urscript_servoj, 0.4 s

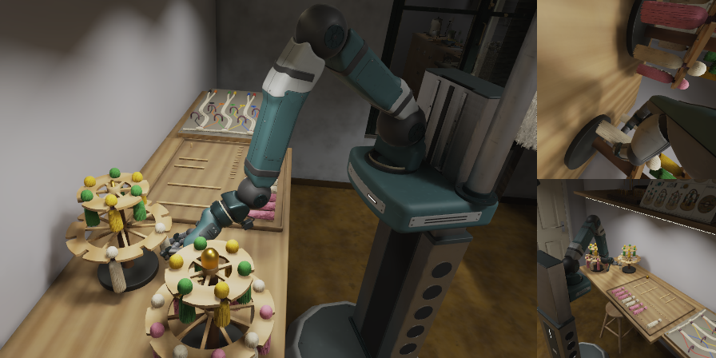R joints -12 45 121 -47 -81, 636 96 90, 77 -44 -46, 40 90 -18, 10, tips 15 29 124, 15 62 125, 7 45 62. Torso joints 708. Base. Camera 568 741 658, -20 -83 -51, -98 20 6
servoj([-0.2175, 0.7804, 2.1161, -0.8262, -1.4193])
rq_move(229)
set_thumb([0.015, 0.029, 0.124])
set_index([0.015, 0.062, 0.125])
set_middle([0.007, 0.045, 0.062])
set_torso([0.708])
set_base([0.000, 0.000, 0.0000])

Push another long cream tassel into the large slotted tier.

servoj([-0.2243, 0.7842, 2.1095, -0.8253, -1.4116])
rq_move(255)
set_thumb([0.015, 0.035, 0.122])
set_index([0.016, 0.057, 0.124])
set_base([0.000, 0.000, 0.0005])
